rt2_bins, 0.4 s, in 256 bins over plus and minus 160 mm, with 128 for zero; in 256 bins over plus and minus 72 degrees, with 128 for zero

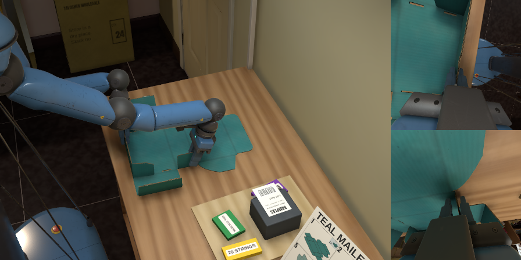R 586 -215 30, -33 5 -94, -16 -99 0, 23. L 403 -35 44, -12 -33 -94, -98 16 7, 7. Base. Camera 105 -1341 1331, 29 66 -69, 91 -42 -2

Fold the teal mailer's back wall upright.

0 128 128 129 128 125 128 242 128 128 128 128 128 128 255 128 128 128
